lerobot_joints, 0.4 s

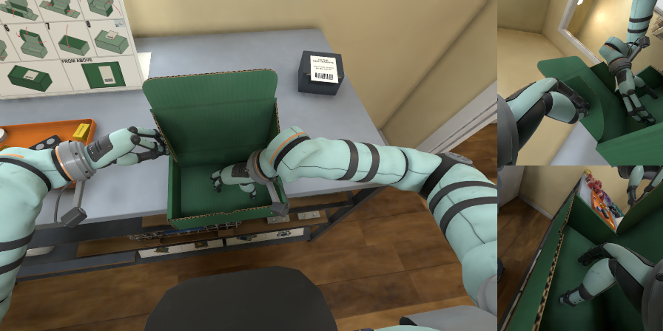R joints 52 44 -56 129 72 -79 40, 362 -18 834, 1 1 -100, 37 93 1, 68, tips 12 -2 104, 17 77 106, 3 80 105. L joints 15 38 -3 132 103 -59 -17, 408 109 959, 29 -65 -71, -28 65 -71, 0, tips 11 -35 103, 19 -41 105, 3 -39 104. Torso joints 200. Base. Head -8 50. Camera 156 -10 1304, 50 -9 -86, -14 -99 3
{"right_j1.pos": 52.2, "right_j2.pos": 43.8, "right_j3.pos": -55.8, "right_j4.pos": 129.4, "right_j5.pos": 72.3, "right_j6.pos": -79.2, "right_j7.pos": 40.2, "right_grip.pos": 85, "right_thumb_x.pos": 12.1, "right_thumb_y.pos": -2.3, "right_thumb_z.pos": 104.1, "right_index_x.pos": 17.1, "right_index_y.pos": 77.5, "right_index_z.pos": 105.7, "right_middle_x.pos": 3.0, "right_middle_y.pos": 79.8, "right_middle_z.pos": 104.6, "left_j1.pos": 14.8, "left_j2.pos": 38.0, "left_j3.pos": -3.1, "left_j4.pos": 131.8, "left_j5.pos": 103.0, "left_j6.pos": -58.5, "left_j7.pos": -17.4, "left_grip.pos": 0, "left_thumb_x.pos": 11.1, "left_thumb_y.pos": -34.7, "left_thumb_z.pos": 103.3, "left_index_x.pos": 19.1, "left_index_y.pos": -40.6, "left_index_z.pos": 105.1, "left_middle_x.pos": 2.8, "left_middle_y.pos": -39.2, "left_middle_z.pos": 104.4, "t1.pos": 200.1, "forward.pos": 0.0, "left.pos": 0.0, "turn_left.pos": 0.0, "pan.pos": -8.0, "tilt.pos": 49.5}

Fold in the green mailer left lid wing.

{"right_j1.pos": 51.9, "right_j2.pos": 43.3, "right_j3.pos": -56.6, "right_j4.pos": 128.3, "right_j5.pos": 72.0, "right_j6.pos": -79.3, "right_j7.pos": 39.7, "right_grip.pos": 84, "right_thumb_x.pos": 13.1, "right_thumb_y.pos": -0.7, "right_thumb_z.pos": 105.1, "right_index_x.pos": 17.2, "right_index_y.pos": 79.4, "right_index_z.pos": 105.6, "right_middle_x.pos": 3.5, "right_middle_y.pos": 80.3, "right_middle_z.pos": 105.3, "left_j1.pos": 15.2, "left_j2.pos": 24.3, "left_j3.pos": -9.8, "left_j4.pos": 136.5, "left_j5.pos": 66.1, "left_j6.pos": -56.7, "left_j7.pos": 2.0, "left_grip.pos": 0, "left_thumb_x.pos": 11.7, "left_thumb_y.pos": -36.7, "left_thumb_z.pos": 102.6, "left_index_x.pos": 18.6, "left_index_y.pos": -40.4, "left_index_z.pos": 105.1, "left_middle_x.pos": 2.9, "left_middle_y.pos": -40.6, "left_middle_z.pos": 105.3, "t1.pos": 199.4, "forward.pos": -0.1, "left.pos": 0.0, "turn_left.pos": 0.0, "pan.pos": -7.9, "tilt.pos": 49.5}
